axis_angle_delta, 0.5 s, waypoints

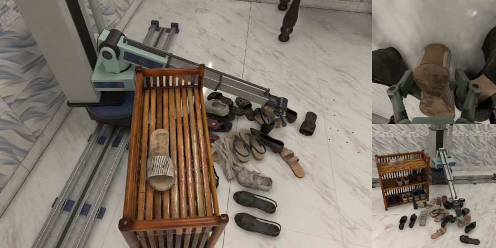R 1062 -100 39, 18 26 -95, -95 -21 -24, 84. Base. Camera 436 -1170 1386, 0 61 -79, 100 -1 0

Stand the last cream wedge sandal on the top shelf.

position: 0.1 0.1 -1.2; rotation: -0.74 -0.64 -0.19 0.1; gripper: 4.4
base: 0.0 0.0 0.0
